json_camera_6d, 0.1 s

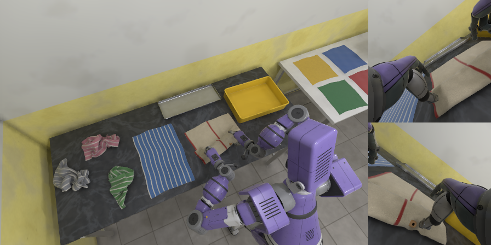R 323 105 1333, -20 13 97, -44 -90 3, 52, tips 15 2 124, 15 94 125, 6 44 74, -10 40 66. L 163 200 1281, -20 12 97, 44 90 -2, 37, tips 15 -11 125, 15 -83 126, 6 -43 75, -10 -40 66. Base. Camera 1308, 0 -49 -87
{"right": {"position": [0.323, 0.105, 1.333], "rotation": [-0.873, 0.425, -0.239, -0.444, -0.896, 0.028], "gripper": 0.052, "thumb": [0.015, 0.002, 0.124], "index": [0.015, 0.094, 0.125], "middle": [0.006, 0.044, 0.074], "ring": [-0.010, 0.040, 0.066]}, "left": {"position": [0.163, 0.200, 1.281], "rotation": [0.876, -0.423, 0.229, 0.440, 0.898, -0.022], "gripper": 0.037, "thumb": [0.015, -0.011, 0.125], "index": [0.015, -0.083, 0.126], "middle": [0.006, -0.043, 0.075], "ring": [-0.010, -0.040, 0.066]}, "base": [0.000, 0.000, 0.000]}

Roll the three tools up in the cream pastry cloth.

{"right": {"position": [0.327, 0.104, 1.334], "rotation": [-0.869, 0.434, -0.239, -0.459, -0.886, 0.059], "gripper": 0.044, "thumb": [0.015, 0.007, 0.124], "index": [0.015, 0.087, 0.125], "middle": [0.007, 0.043, 0.075], "ring": [-0.010, 0.040, 0.066]}, "left": {"position": [0.161, 0.193, 1.278], "rotation": [0.874, -0.425, 0.237, 0.448, 0.892, -0.054], "gripper": 0.025, "thumb": [0.015, -0.019, 0.125], "index": [0.015, -0.074, 0.125], "middle": [0.007, -0.043, 0.075], "ring": [-0.010, -0.040, 0.066]}, "base": [0.000, 0.000, 0.000]}
